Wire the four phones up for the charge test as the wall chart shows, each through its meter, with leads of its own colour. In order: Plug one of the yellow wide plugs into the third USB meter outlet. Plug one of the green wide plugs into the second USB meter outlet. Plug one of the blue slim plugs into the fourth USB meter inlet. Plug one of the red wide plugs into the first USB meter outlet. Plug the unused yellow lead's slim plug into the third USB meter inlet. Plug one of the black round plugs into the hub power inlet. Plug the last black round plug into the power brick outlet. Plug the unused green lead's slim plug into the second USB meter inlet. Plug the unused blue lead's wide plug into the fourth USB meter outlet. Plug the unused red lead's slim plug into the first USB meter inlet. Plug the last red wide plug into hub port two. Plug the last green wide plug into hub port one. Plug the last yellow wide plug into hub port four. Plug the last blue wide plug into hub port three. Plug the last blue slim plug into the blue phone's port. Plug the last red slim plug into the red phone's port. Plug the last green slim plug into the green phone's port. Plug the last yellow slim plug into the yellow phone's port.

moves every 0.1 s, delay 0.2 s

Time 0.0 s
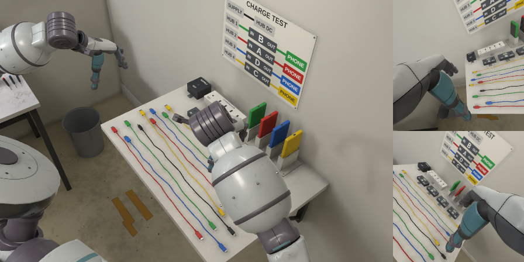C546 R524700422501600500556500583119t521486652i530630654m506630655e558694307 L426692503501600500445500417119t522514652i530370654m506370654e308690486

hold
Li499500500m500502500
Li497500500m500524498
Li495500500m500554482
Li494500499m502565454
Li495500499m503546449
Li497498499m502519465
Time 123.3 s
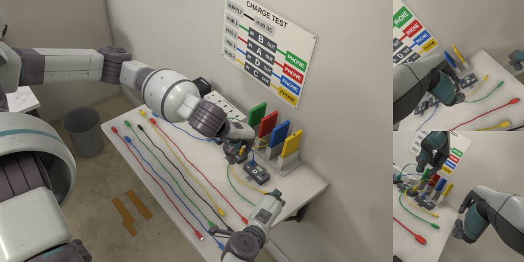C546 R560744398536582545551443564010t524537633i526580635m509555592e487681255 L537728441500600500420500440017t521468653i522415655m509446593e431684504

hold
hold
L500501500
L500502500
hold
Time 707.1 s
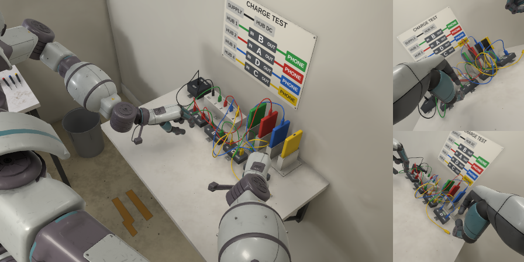C546 R550728418517594528535467588007t524538633i526576635m508554592e519644274 L492746491553582522424558470010t521463653i523421655m508445593e355679536

R495494521486487505500m500500501
R495494522486486506500m500500501
R495495524486485506500i500501500
R496496524489484504500
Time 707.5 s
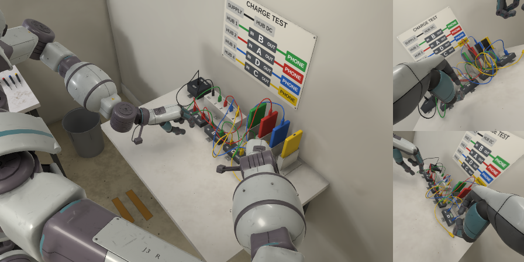C546 R547725427506599512518487598003t524541633i527575635m509554593e529634291 L492746491553582522424558470010t521463653i523421655m508445593e355679536

R496496524494481502500
R496497523498480501500
R496499523500480501500
R497500523501480501500
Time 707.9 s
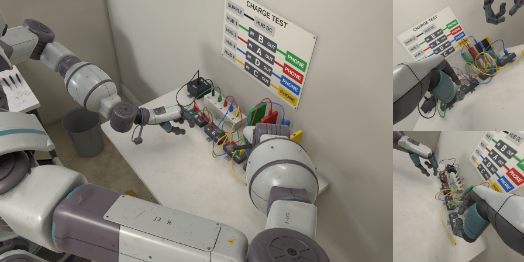C546 R545723436501600500494500600003t524541633i527576635m509554593e535632306 L492746492553582522424557470010t521463653i523421655m508445593e355679536

R498501524501479501500e507510531
R499501524500479500500
R499501525500479500500
R498502524500480500500
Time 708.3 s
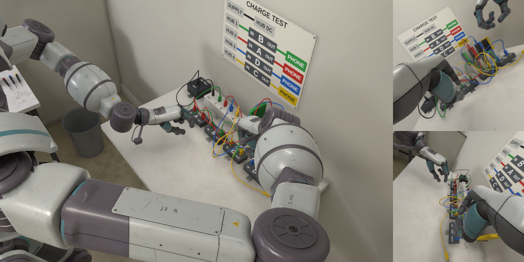C546 R544723446500600501465499594003t524541633i527576635m509554593e538636319 L492746491553582522424557470010t521463653i523421655m508445593e355679536

R499501524500480500500
R499501524500480500500
R499503523500480500500e502508541
R499507521500480500500
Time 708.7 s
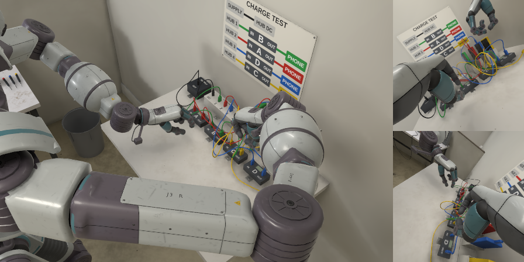C546 R544724454500600501443499582003t524541633i527576635m509554593e539640330 L492746491553582522424557470010t521463653i523421655m508445593e355679536

R500511520500479500500
R500517517499480500500
R500520513499483499500
R501518508500488499500
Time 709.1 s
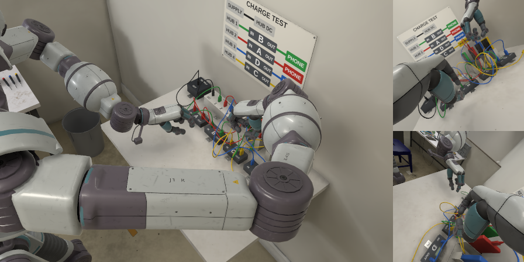C546 R543727464499600501419498559003t524541633i527576635m509554593e539647350 L492746491553582522424557470010t521463653i523421655m508445593e355679536

R500511503500494500500e498503513
Re500498505
R500498500
hold
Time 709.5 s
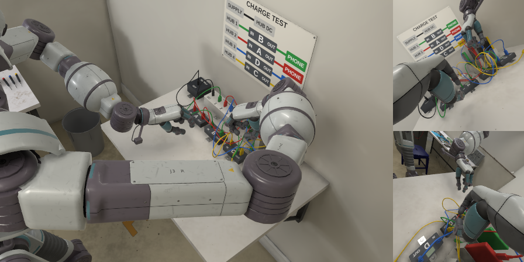C546 R543733467499600501411499546003t524541633i527576635m509554593e538650357 L492746491553582522424557470010t521463653i523421655m508445593e355679536

hold
hold
hold
hold
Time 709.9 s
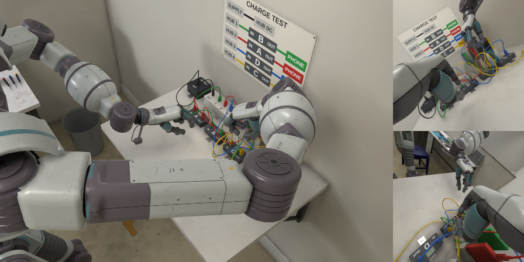C546 R543733467499600501411499546003t524541633i527576635m509554593e538649357 L492746491553582522424557470010t521463653i523421655m508445593e355679536

R501509500500500499500
R501518500
R501526500500500499500
R502526500500500499500
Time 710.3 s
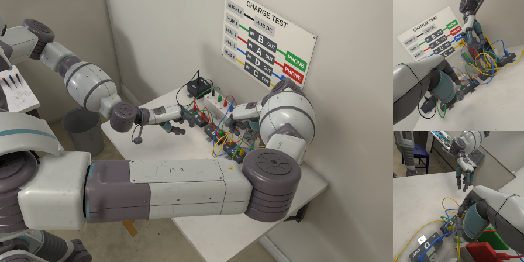C546 R544735467500600501411500546003t524541633i527576635m509554593e538650357 L492746491553582522424558470010t521463653i523421655m508445593e355679536

R501522500e497508505
R500516500
R500507500500500499500
hold
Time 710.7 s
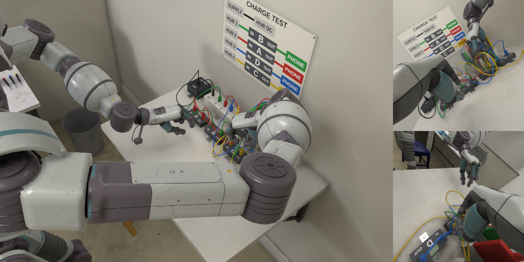C546 R544745467501600500411500546003t524541633i527576635m509554593e537655359 L492746491553582522424557470010t521463653i523421655m508445593e355679536

hold
R500500500
hold
hold
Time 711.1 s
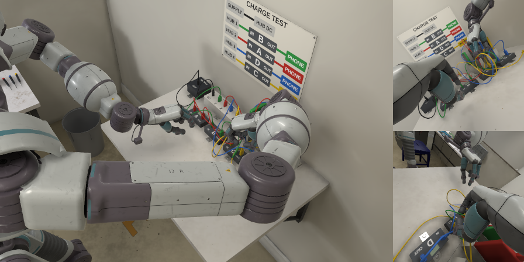C546 R544746467501600500411501546003t524541633i527576635m509554593e537655359 L492746491553582522424557470010t521463653i523421655m508445593e355679536

hold
Rt500502500i500499500
Rt500505500i501495500
hold
Rt500504500i500495500
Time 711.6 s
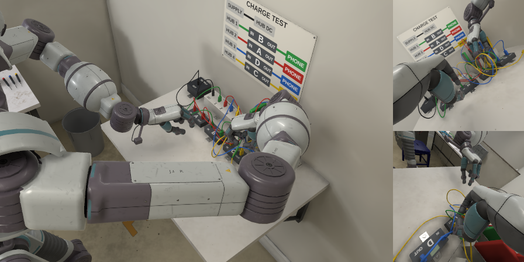C546 R544746467501600500411501546002t524542633i527575635m509554593e537655359 L492746491553582522424557470010t521463653i523421655m508445593e355679536

Rt500503500i500495500
Rt500503500i500495500
Rt500504500i501495500
Rt500504500i501495500
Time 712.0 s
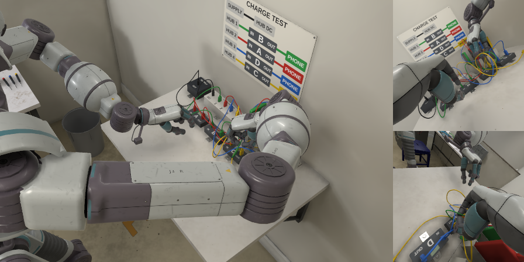C546 R544746467501600500411501546000t524547634i527569635m509554593e537655359 L492746491553582522424557470010t521463653i523421655m508445593e355679536

R500499500t500505500i501495499
R500496501t500502499i500499499
R499491502t500503498i500496498m500500499
R499484503t501506496i501494496m500500496
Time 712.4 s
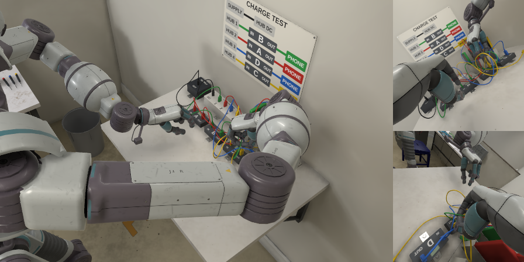C546 R544746467501600500411501546000t524550635i528566636m509554593e537655359 L492746491553582522424557470010t521463653i523421655m508445593e355679536

R498479503t501508496i502492496
R498478503m500500496
R498481503m500500496e502488501
R499488502m500500496e502491502
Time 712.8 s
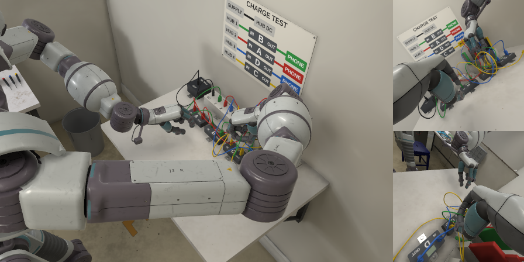C546 R543738468501600500411501546000t525551633i529565635m509554589e537652359 L492746491553582522424558470010t521463653i523421655m508445593e355679536

R500495502i500493496m500500496
Rm500500496
Rm500500496
Rm500500496
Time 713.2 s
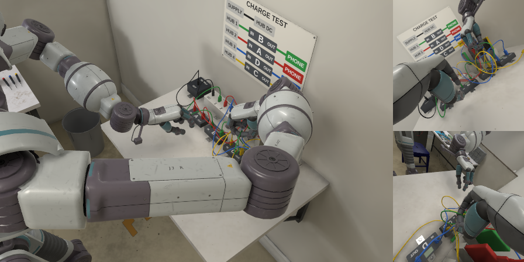C546 R543735469501600500411501546000t524550633i528565635m509554584e538650359 L492746491553582522424557470010t521463653i523421655m508445593e355679536

Rm500501497
Rm500501498
hold
hold
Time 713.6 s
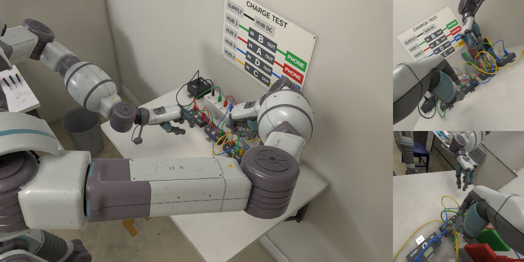C546 R543735469501600500411501546000t524550633i528565635m509555580e538650359 L492746491553582522424557470010t521463653i523421655m508445593e355679536

hold
hold
hold
hold
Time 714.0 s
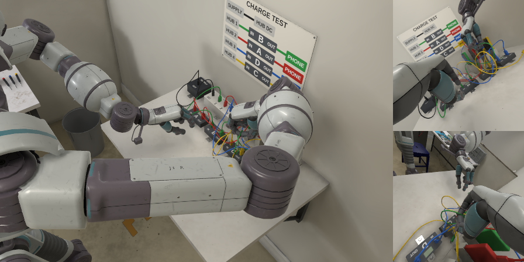C546 R543735469501600500411501546000t524550633i528565635m509555579e538650359 L492746491553582522424557470010t521463653i523421655m508445593e355679536

hold
hold
hold
hold
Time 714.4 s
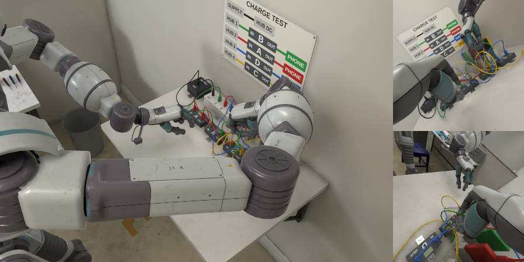C546 R543735469501600500411501546000t524550633i528565635m509555579e538650359 L492746491553582522424557470010t521463653i523421655m508445593e355679536

hold
hold
hold
hold
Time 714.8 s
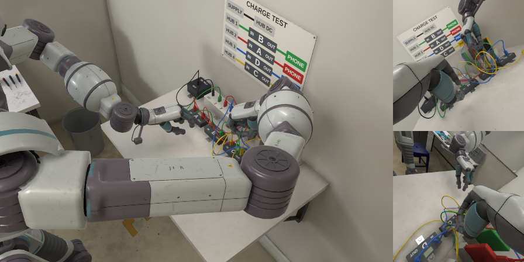C546 R543735469501600500411501546000t524550633i528565635m509555579e538650359 L492746491553582522424557470010t521463653i523421655m508445593e355679536

hold
hold
hold
hold
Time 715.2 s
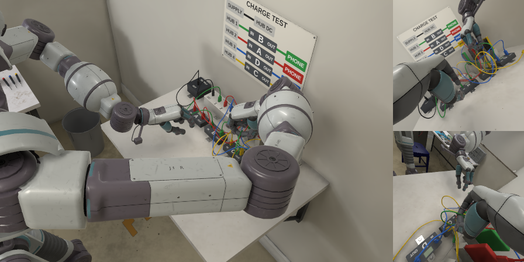C546 R543735469501600500411501546000t524550633i528565635m509555579e538650359 L492746491553582522424557470010t521463653i523421655m508445593e355679536

hold
hold
hold
hold
